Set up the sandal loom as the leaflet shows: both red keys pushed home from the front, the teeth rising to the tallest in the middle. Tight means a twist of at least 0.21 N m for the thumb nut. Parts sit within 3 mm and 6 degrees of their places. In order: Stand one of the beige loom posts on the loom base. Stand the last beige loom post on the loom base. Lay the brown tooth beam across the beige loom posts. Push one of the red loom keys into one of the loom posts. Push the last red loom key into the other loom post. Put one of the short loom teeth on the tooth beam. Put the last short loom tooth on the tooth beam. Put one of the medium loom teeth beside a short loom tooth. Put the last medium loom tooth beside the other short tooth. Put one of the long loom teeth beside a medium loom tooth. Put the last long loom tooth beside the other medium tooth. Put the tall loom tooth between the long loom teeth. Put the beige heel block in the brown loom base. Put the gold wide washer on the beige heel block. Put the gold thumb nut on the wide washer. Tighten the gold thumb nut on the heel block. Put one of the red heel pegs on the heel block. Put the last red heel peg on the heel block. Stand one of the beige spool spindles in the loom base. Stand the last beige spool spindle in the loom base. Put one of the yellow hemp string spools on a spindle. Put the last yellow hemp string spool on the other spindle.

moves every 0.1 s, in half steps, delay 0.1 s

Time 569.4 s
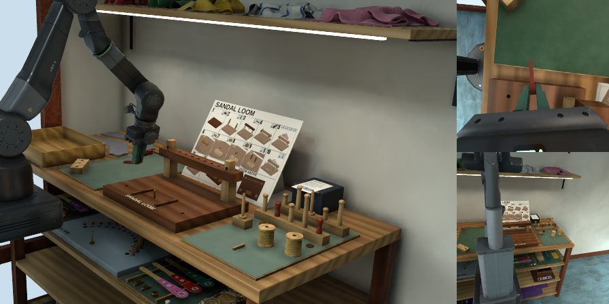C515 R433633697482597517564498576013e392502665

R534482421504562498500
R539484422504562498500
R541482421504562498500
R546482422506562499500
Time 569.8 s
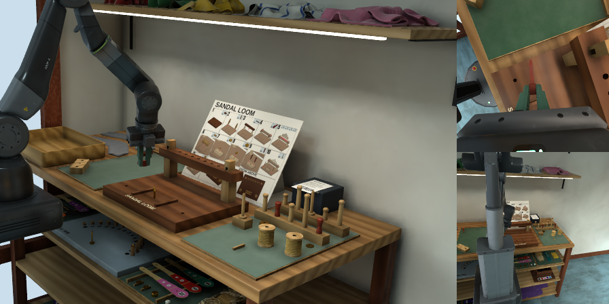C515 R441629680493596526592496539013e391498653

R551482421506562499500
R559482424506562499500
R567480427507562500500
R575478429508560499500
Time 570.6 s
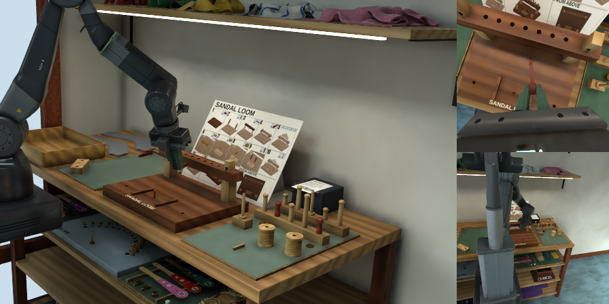C515 R472621649521593531587497451013e396497637

R592486461508544499500
R570494470507532498500
R547502480504520498500
R526506489501510498500
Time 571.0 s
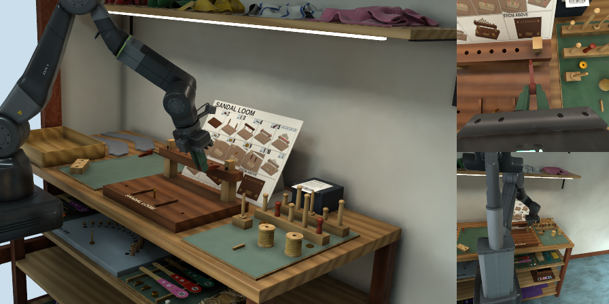C515 R490619642530591529570501428013e404501634

R511510496
R503506500
hold
hold
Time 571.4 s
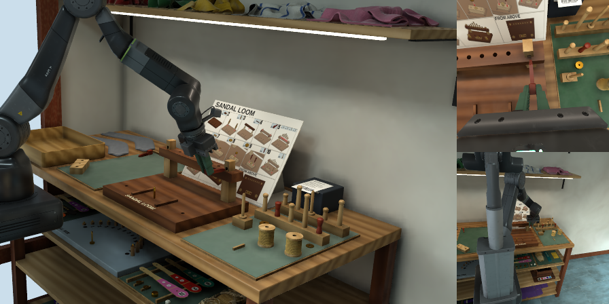C515 R493621641531591529568500426013e407503633

hold
hold
hold
R496498502
R495498504
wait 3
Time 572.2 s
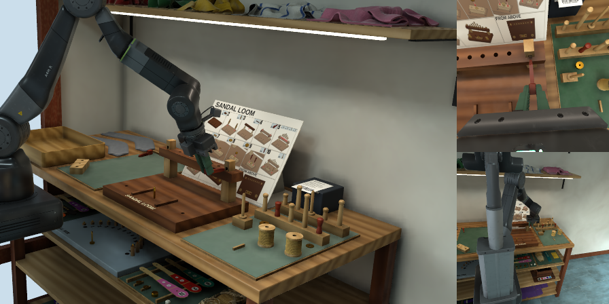C515 R492621641531591529568500426013e407503634

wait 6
R500500503501500498500
R502502504
R504500505
R504498508
R506498509
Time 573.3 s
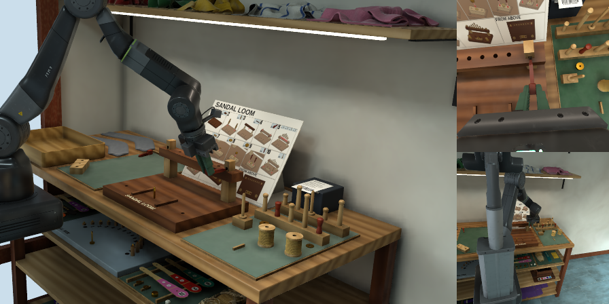C515 R493621642531590529568500426013e408503634

R506498509
R507498508
R507498508
R507498508
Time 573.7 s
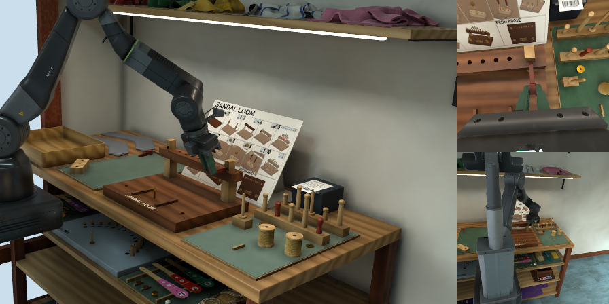C515 R495621644531590529568500426013e409504635

R506498509
R506498509
R506498509
R506496509
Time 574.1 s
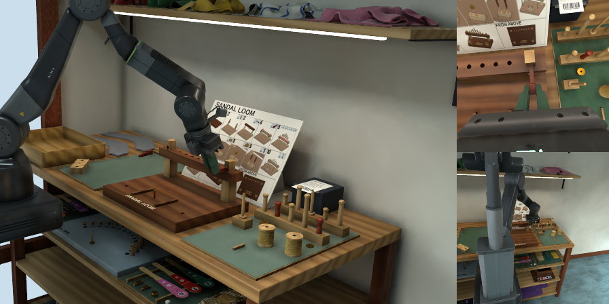C515 R497621645531590529568500426013e410505636

R505496506
R507498508
R506498509
R506498509
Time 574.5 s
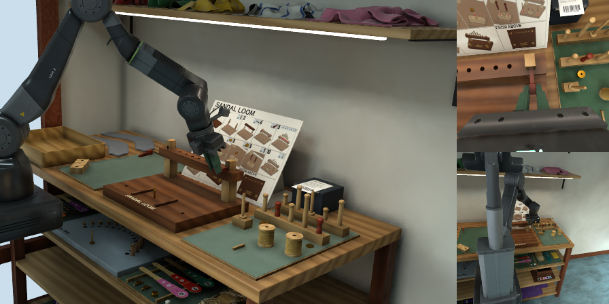C515 R499621647531590529568500426013e411506636

R505496506
R505496506
R507496508
R506496509
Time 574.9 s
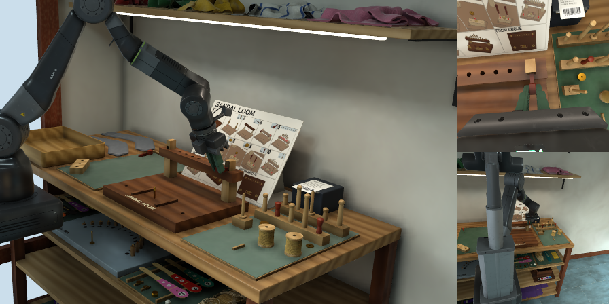C515 R501621649531591529568500426013e412507637

R506498509
R506498509
R506498509
R507498510
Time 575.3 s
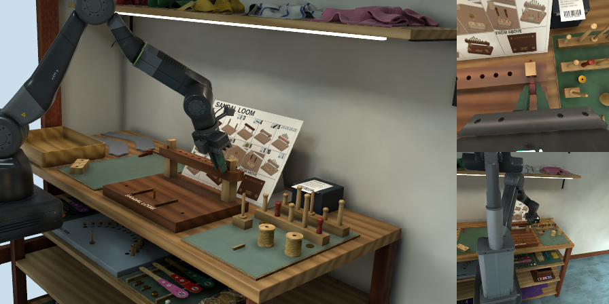C515 R502621650531591529568500426013e413507638

R509498512
R509498512
R507496508
R505496506
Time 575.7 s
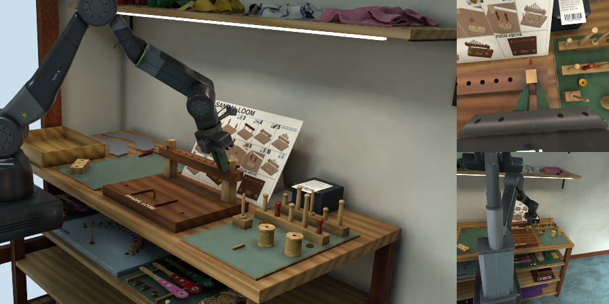C515 R504621652531590529568500426013e414508639

R507496508
hold
R497498500
R497498500
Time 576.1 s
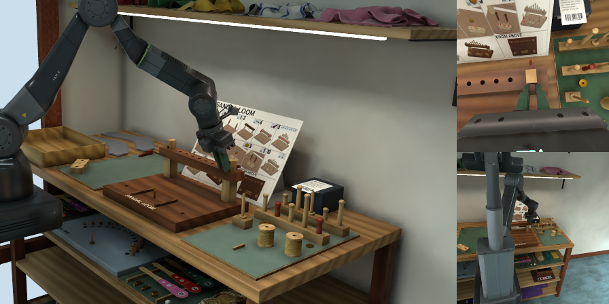C515 R504621653530591528568501427013e415509640

hold
hold
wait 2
R497498500
R496496499501500496500
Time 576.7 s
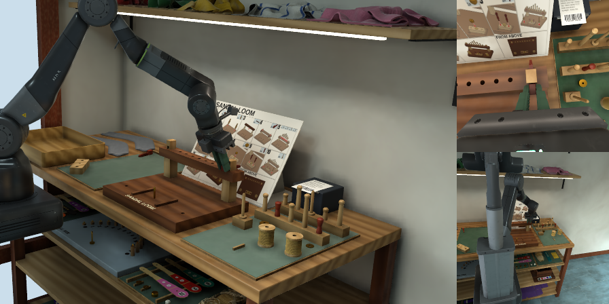C515 R504621652531591529568500426013e414508639

R492496497
R494496495501498498515
R495496496
hold
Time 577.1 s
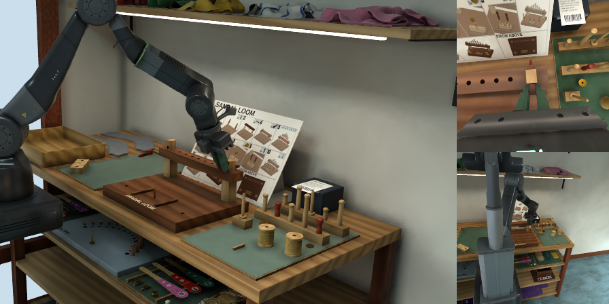C515 R504621652532590529568500427013e414508639

hold
hold
hold
R496496499
R489480494
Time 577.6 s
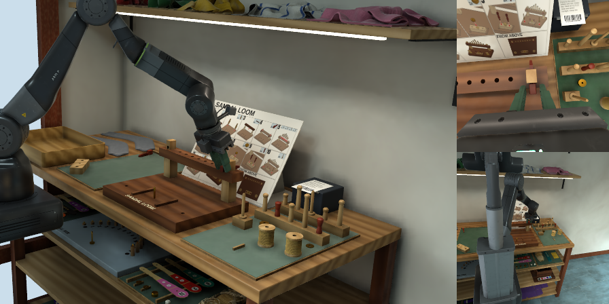C515 R504621652532590530568500427028e414508639

R483462492
R476458505
R472464527500500500506
R463474560
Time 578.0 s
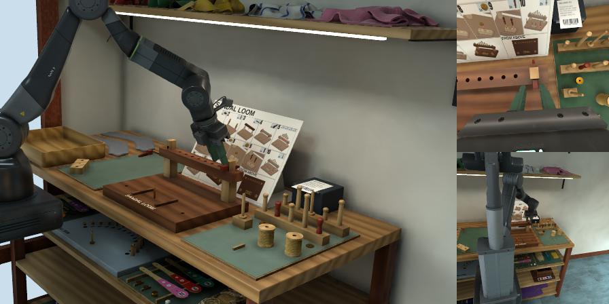C515 R500614652532590530568500427028e409504638

R455478584
R453482597
R453484600
R453486600
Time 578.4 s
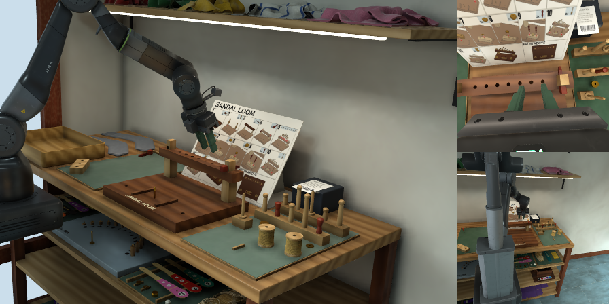C515 R490610673532590529568500427034e398500646

R451486598500496500500
R453486600497480498500
R451488598492464497500
R452490594488450496500
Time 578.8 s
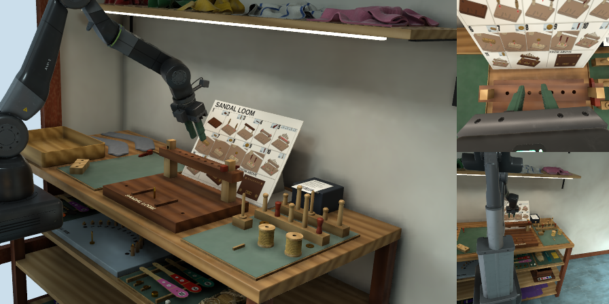C515 R480607694529591530577496437034e392498653

R455492591486442495500
R457498585486438495500
R459502579488438496500
R462504574488438496500
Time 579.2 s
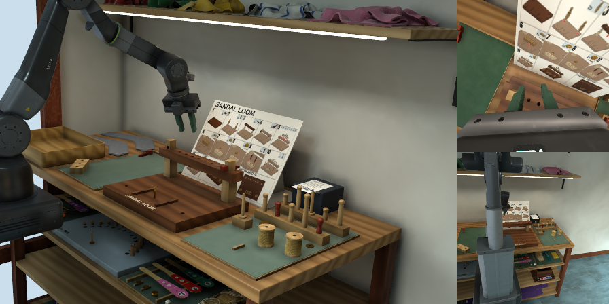C515 R472607710520593531595489472034e391499658

R463506570489438494500
R463508567489438494500
R464510565489438494500
R466512562489438494500
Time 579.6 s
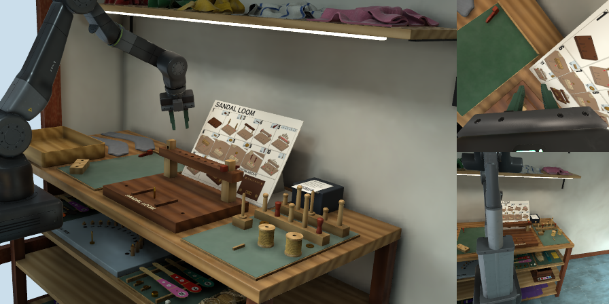C515 R463609727508595529596485524034e392503668

R467514560489438494500
R468516559492438494500
R468518559492438494500
R470520557491438496500
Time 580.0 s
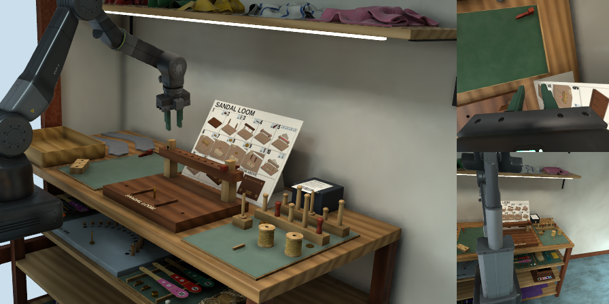C515 R456613740500597524574484566034e393508677

R471522556492438497500
R471524556494438495500
R470524553494438495500
R469526554492438497500
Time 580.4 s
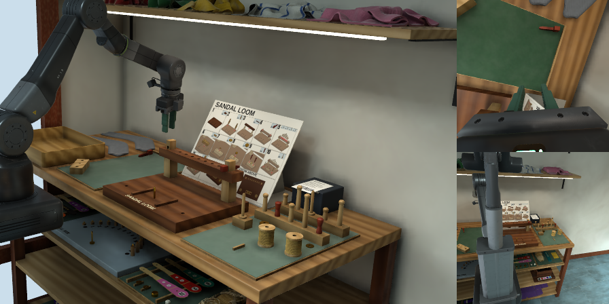C515 R450618753494599516536487593034e394515688

R471528556492440497500
R472528557492438497500
R471528556494438498500
R468528559494438498500
